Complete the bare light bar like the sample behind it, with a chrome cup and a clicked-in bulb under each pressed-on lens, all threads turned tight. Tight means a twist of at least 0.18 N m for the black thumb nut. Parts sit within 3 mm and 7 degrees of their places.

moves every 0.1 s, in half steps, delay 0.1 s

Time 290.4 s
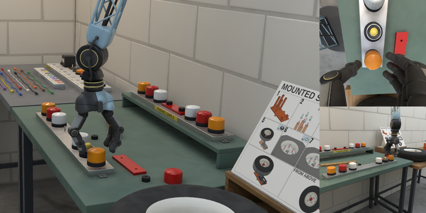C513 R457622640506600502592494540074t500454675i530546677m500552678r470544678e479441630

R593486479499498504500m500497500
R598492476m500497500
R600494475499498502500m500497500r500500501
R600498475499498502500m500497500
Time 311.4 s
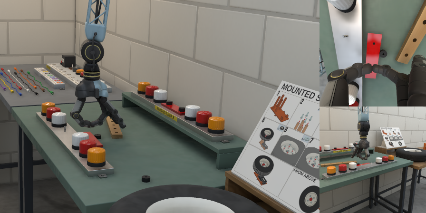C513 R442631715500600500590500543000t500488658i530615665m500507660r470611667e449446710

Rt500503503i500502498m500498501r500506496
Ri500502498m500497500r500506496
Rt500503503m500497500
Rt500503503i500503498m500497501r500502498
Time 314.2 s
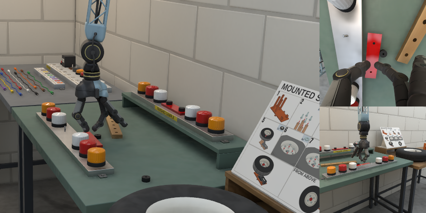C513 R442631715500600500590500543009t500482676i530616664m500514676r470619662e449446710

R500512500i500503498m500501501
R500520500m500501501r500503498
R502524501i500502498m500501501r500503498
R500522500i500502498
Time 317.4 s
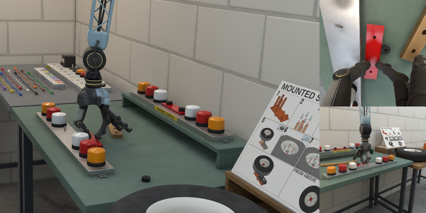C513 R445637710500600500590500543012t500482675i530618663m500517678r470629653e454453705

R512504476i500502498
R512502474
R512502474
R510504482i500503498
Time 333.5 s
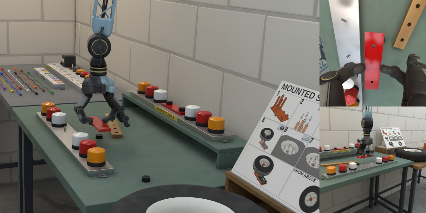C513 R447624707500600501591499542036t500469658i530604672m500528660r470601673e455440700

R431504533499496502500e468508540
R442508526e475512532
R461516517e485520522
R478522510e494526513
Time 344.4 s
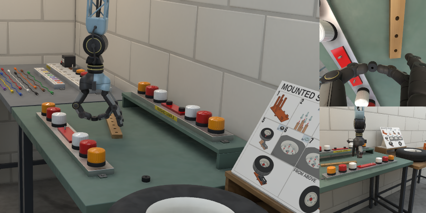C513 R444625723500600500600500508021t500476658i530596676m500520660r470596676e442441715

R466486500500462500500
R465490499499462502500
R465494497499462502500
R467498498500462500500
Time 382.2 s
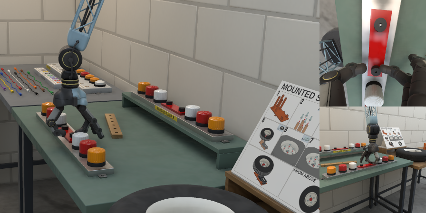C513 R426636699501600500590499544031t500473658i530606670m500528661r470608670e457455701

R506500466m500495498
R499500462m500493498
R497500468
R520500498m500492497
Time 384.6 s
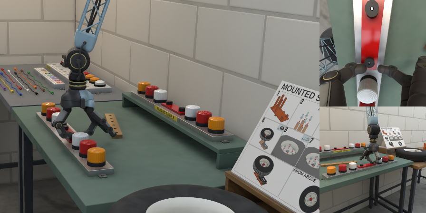C513 R432636697500600500590500544028t500471658i530622659m500523660r470624658e459455698

R490500539
R501500542t500504499
R506500535
R484500499t500506499
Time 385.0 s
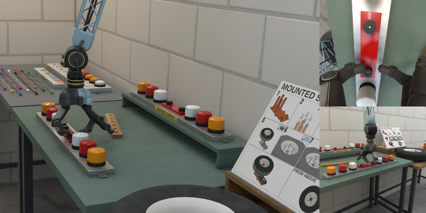C513 R430636704500600500590500544031t500470659i530622659m500524660r470624657e456454703

R461500465
R473500458t500502499e528518463
R503500470t500499500e525506466
R512502468
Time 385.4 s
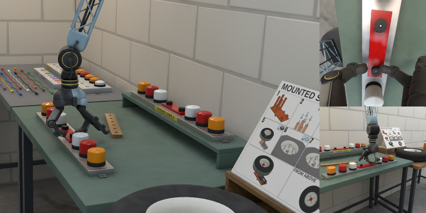C513 R426636699501600500590499544030t500475658i530622659m500528661r470625657e457456701

R506502466m500495499
R499500464m500494499
R499500468m500493498
R521500498m500493498
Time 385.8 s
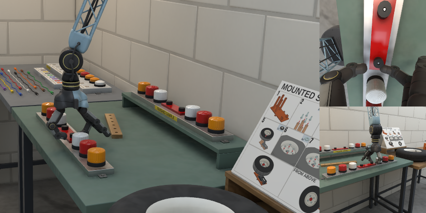C513 R428636693500600500590500544030t500474658i530622659m500527661r470625657e461457695

R543500530
R525500539m500501500
R494498532m500502501
R486498531
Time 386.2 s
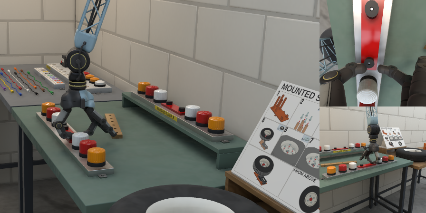C513 R432636697500600500590500544029t500471659i530622659m500523660r470625657e459455698

R491500537
R501500542t500504498
R505500537t500505498
R484500499t500506498
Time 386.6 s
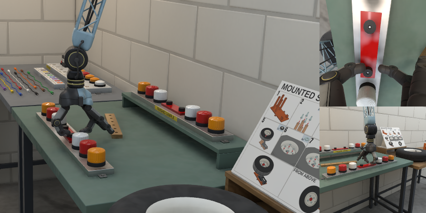C513 R430636704500600500590500544030t500470659i530622659m500524660r470625657e456454703

R459500464
R473500458t500502500
R503500470t500499500
R514500469
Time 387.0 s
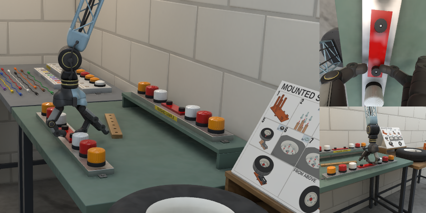C513 R426636700501600500590499544030t500475657i530622659m500528661r470625657e457456701

R509500465m500495498
R499500462m500494498
R498500468m500493497
R521500500
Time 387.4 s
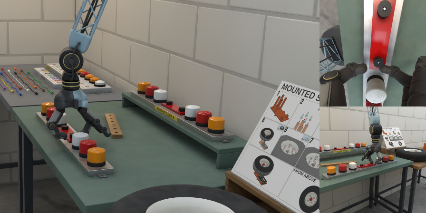C513 R428636692500600500590500544029t500474657i530622659m500526661r470625657e461456696

R543500530t500500501m500497499
R526500537m500501501
R494500532m500502501
R485500533t500501500
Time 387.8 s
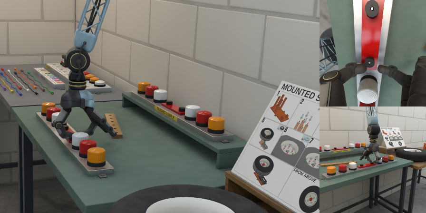C513 R432636697500600500590500544027t500472658i530622659m500523659r470625657e460455697

R492502537
R501500542
R509500538t500505498
R511500524
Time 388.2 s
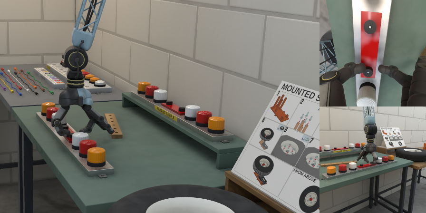C513 R431636705500600500590500544030t500471659i530622659m500524660r470625657e454454705

Rt500505498
R500500500t500504499
hold
Rt500502499
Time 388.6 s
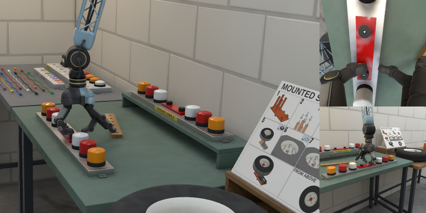C513 R431636706500600500590500544026t500475657i530622659m500524660r470625657e453453706

hold
R486500485t500500499e514508483
R461500463t500499500e527512468
R462500455t500498501e528518465
R490500463t500498501e521506473
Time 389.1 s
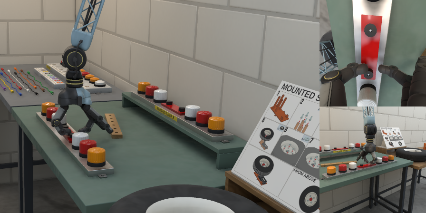C513 R426636701500600500590500544025t500476657i530622659m500524660r470625657e457456701

R511500472t500498501
R510502469
R503500463m500494499
R495500461m500493498
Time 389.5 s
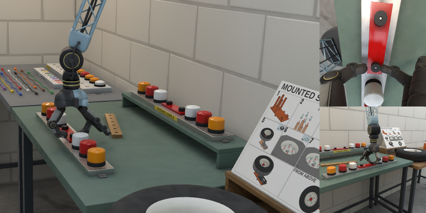C513 R428636697501600500590500544031t500474657i530622659m500529661r470625657e460456698

R507500483m500493498
R536500520m500495498
R539500537m500499500
R510500535m500502500
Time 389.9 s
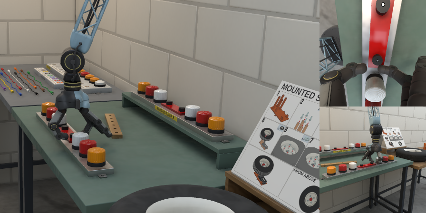C513 R432636695500600500590500544025t500474658i530622659m500522659r470625657e461455696

R489498528m500502501
R489500536
R496500541t500503499
R505500544t500505498
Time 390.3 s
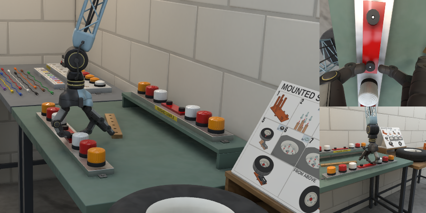C513 R430636700500600500590500544030t500470659i530622659m500524660r470625657e458455700

R496500520t500506498
R469500480
R463500457t500504499
R490500463t500500501
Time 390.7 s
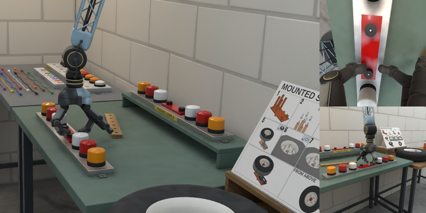C513 R426636701500600500590500544026t500475657i530622659m500524660r470625657e456456702

R511500472
R512502468t500498500
R503500463m500495498
R495500461t500499500m500494498
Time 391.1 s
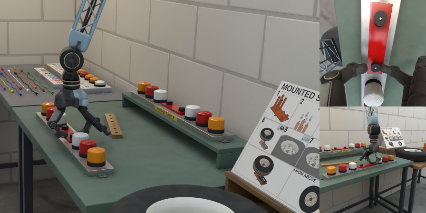C513 R428636696500600500590500544031t500474658i530622659m500529662r470625657e460456697

R507500483m500493497
R536500520m500494498
R539500537m500499500
R510498535m500502501e485494521
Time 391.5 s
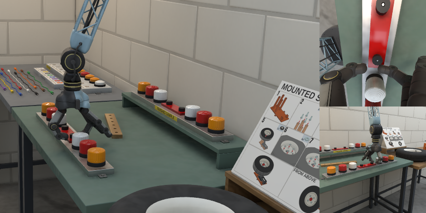C513 R432636695500600500590500544025t500473658i530622659m500522659r470625657e460455697

R487498527e485498522
R487500534
R496502541
R505500544t500504498
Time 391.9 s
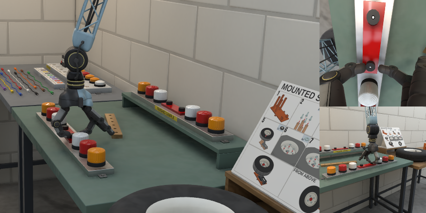C513 R430636700500600500590500544030t500470659i530622659m500524660r470625657e458455700

R498500518t500505498
R475500480t500506497
R469500457
R490500463t500501500
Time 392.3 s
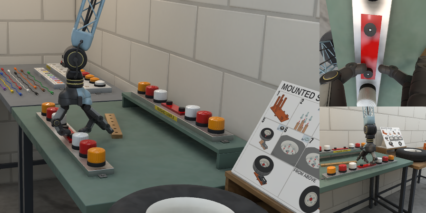C513 R428636703500600500590500544027t500474657i530622659m500524660r470625657e455455704

R508500473t500499501
R509500471
R502500465m500496499
R497500463m500495499
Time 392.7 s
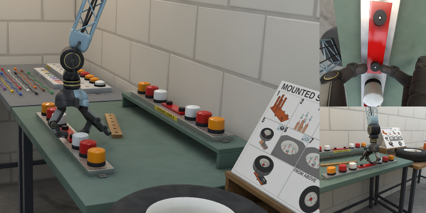C513 R428636697500600500590500544030t500475657i530622659m500528661r470625657e459456698

R505500483m500495498
R529500520
R530500537m500500499
R506500533m500501500
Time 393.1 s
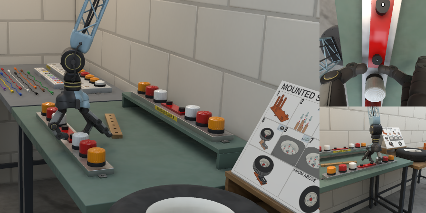C513 R431636694500600500590500544026t500474658i530622659m500523659r470625657e461456695

R489500528m500501501
R490500532m500501501
R496500539
R506500542
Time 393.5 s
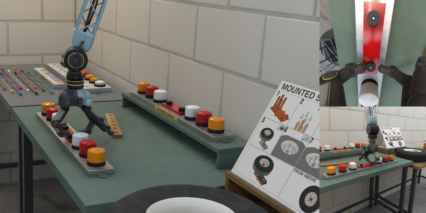C513 R430636700500600500590500544030t500471659i530622659m500524660r470625657e457455701

R498500518t500504499
R473500479
R469500457
R492500464t500501500e528510463
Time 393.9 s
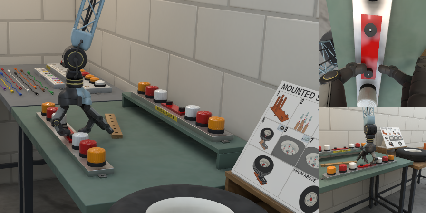C513 R428636703500600500590500544027t500474658i530622659m500524660r470625657e455455704

R511500472t500499500e526504464
R510500468t500499500m500497499e523502467
R503500465e520506471
R496500465m500495498e519504472
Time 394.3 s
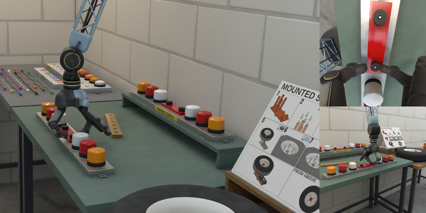C513 R428636696500600500590500544031t500474658i530622659m500528661r470625657e460456697

R507500485m500494498e509502486
R530500518m500496499
R530500537m500500501
R506500535m500502500
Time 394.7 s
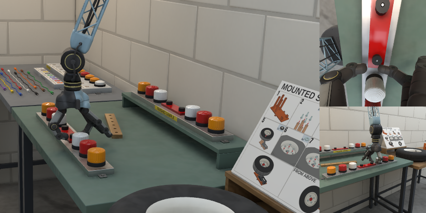C513 R432636695500600500590500544026t500474658i530622659m500522659r470625657e461455696

R489500528m500502500
R490498532m500501500
R497500537t500503499
R504500541
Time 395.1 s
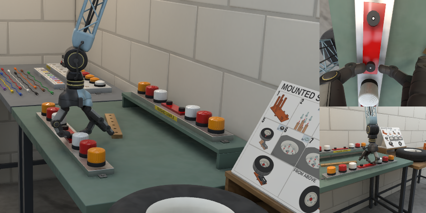C513 R430636700500600500590500544030t500471659i530622659m500524660r470625657e458455700

R509500532
Rt500505498
hold
Rt500501500
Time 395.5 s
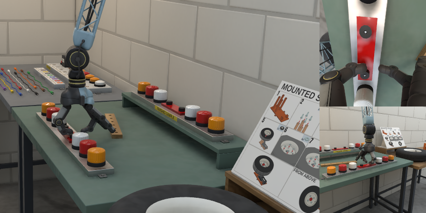C513 R431636706500600500590500544028t500474658i530622659m500524660r470625657e454454705

R500500500
R491500495503500497500
R474498488506500487500
R472498483507492485500
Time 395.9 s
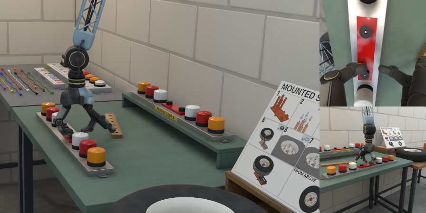C513 R430636706501600501590499544027t500474658i530622659m500524660r470625657e455454704

R484498483504478493500t500499500
R497500484503468499500
R505500485500466500500
R504500487500466500500
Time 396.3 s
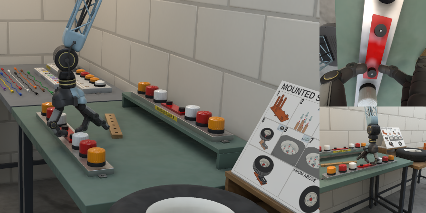C513 R427636702507600505582491556027t500474658i530622659m500524660r470625657e456457702

R504498489500468500500
R505500491500468500500
R507500492500466500500
R506500494500466500500
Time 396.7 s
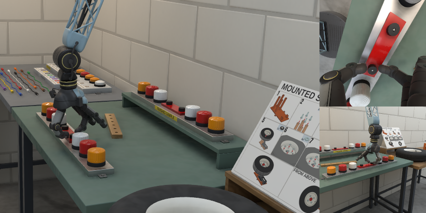C513 R428636700506600507566491575028t500473658i530622659m500524660r470625657e456456703

R504498495500466500500
R504500495500466500500
R503500497500468500500
R503500499500468500500
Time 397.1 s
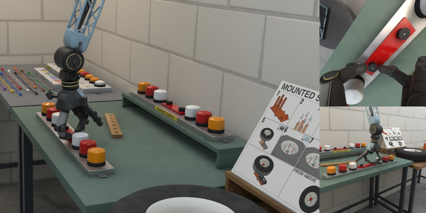C513 R429636699504600508544491589028t500473658i530622659m500524660r470625657e454455705

R503502499498466499500
R503502499498474499500
R500500500500488500500
R500500500
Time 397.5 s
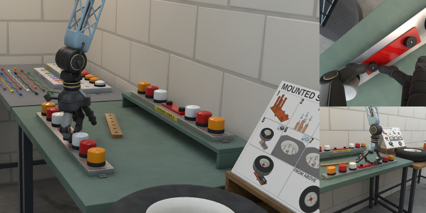C513 R429636699502600508521491597028t500473658i530622659m500524660r470625657e452455708

hold
hold
hold
R500500500499502502500t500504500i500503497m500497500
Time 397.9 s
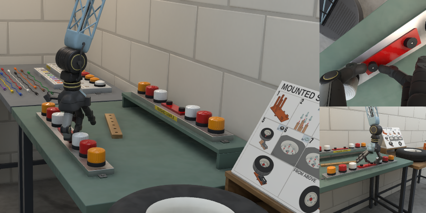C513 R429636699502600509521491597028t500473658i530622659m500524660r470625657e452455708

R500500500499504502500t500505500m500495500
R501500503500504500500m500495500
Rt500504500m500501500
R500500500500502500500t500506496i500502498m500488494r500497503
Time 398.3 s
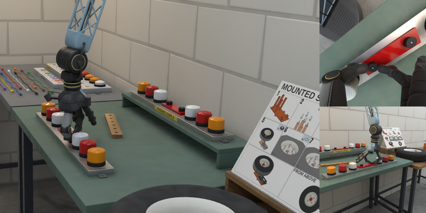C513 R429636699502600508523492597022t500476658i530621660m500522660r470625657e452455707

R500500500500506500500t500514492i500498501m500477486r500493506
R500500500500514500500t500519487i500495504m500468478r500493506
R500500500500524500500t500519488i500493505m500469480r500492506e513500485
R500500500500532500500t500520488i500495504m500469481r500492506
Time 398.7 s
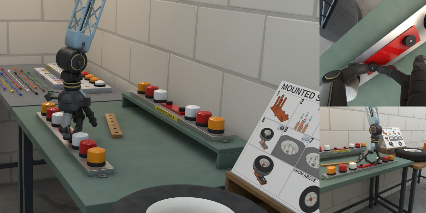C513 R429636699502600508528492596019t500478658i530616664m500520659r470619661e453455707

R500500500500536500500i500496502r500492506
R500500500500536500500i500499501r500492505
R500502500500536500500r500492505
R500502500503538499500i500496503m500470482r500492505
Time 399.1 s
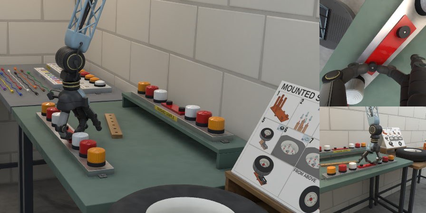C513 R429636699504600507551492586019t500478658i530609670m500520659r470611668e455456704

R500502500503536499500t500519488i500498501m500471482r500492505
R499502502500526500500m500472483r500492505
R499502502500518500500t500518489r500494503
R499502502500514500500m500472484
